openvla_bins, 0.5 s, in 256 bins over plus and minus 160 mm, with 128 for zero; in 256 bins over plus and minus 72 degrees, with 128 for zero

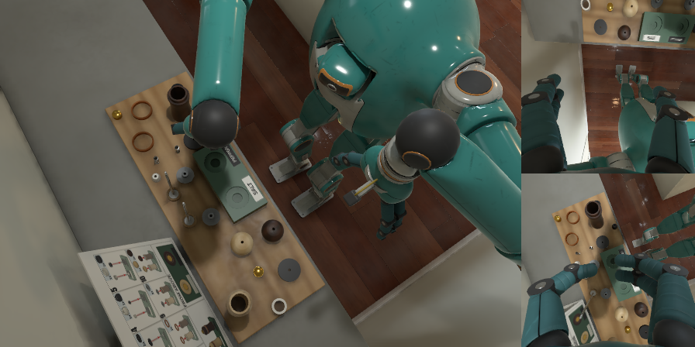R -112 -102 819, -18 -13 97, 97 -19 16, 22, tips 0 -22 129, 12 16 131, -12 16 131. L 176 37 700, -9 33 94, -53 -81 24, 126, tips 0 75 145, 12 -74 147, -12 -74 147. Base. Camera 1010, 9 -34 -94

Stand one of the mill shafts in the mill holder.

122 137 133 143 111 98 28 128 130 128 128 127 128 128 127 128 128 128 128 128 128 128 255 128 128 128 128 128 128 128 128 128 128 128 128
